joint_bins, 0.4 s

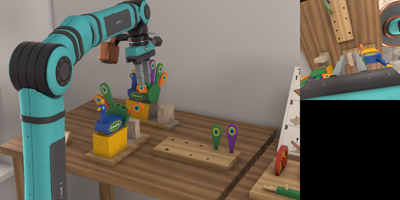R joints 2 -1 92 -8 91 -81, 639 -48 247, -3 -14 -99, -98 19 1, 30. Base. Camera -848 -605 745, 89 32 -34, 34 -94 -1

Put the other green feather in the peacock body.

163 135 130 140 114 93 70 128 128 128
